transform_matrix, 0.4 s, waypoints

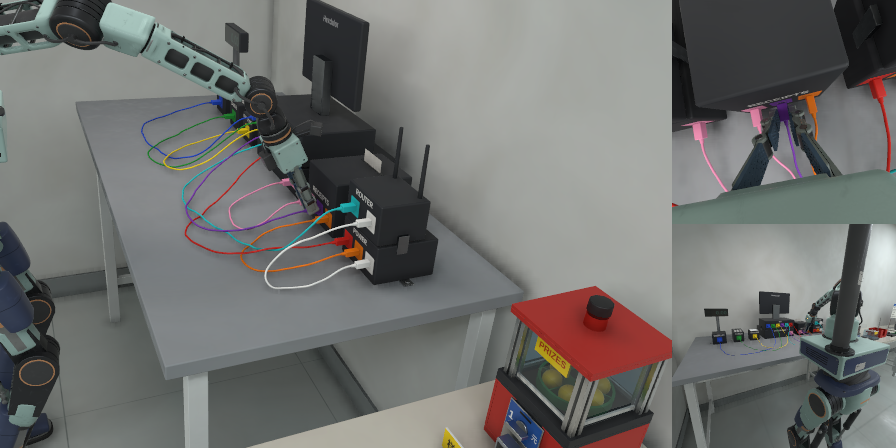R 699 -325 908, 44 2 -90, 2 -100 -1, 17. Base. Camera 163 -1550 1547, 40 80 -46, 91 -41 8
matrix: 0.897 0.023 0.442 0.699 0.018 -1.000 0.016 -0.325 0.442 -0.007 -0.897 0.908; gripper: 0.017
base: 0.000 0.000 0.000

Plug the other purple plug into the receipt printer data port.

matrix: 0.890 0.020 0.455 0.702 0.015 -1.000 0.015 -0.325 0.455 -0.007 -0.890 0.909; gripper: 0.000
